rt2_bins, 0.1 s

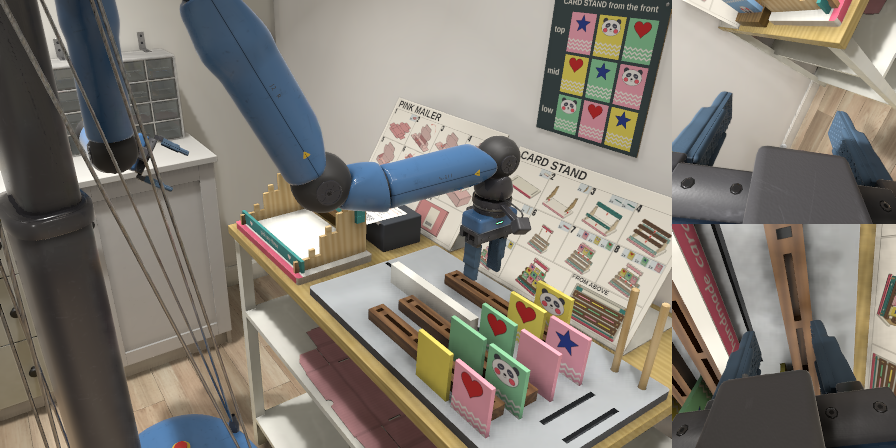R 514 -407 104, 0 2 -100, 99 -17 -1, 50. L 301 411 130, 71 -49 -50, -63 -13 -77, 94. Base. Camera -318 -932 666, 59 67 -44, 75 -66 -1

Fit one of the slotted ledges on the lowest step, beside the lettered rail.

0 129 116 121 128 128 128 121 128 128 128 128 128 128 0 128 128 128
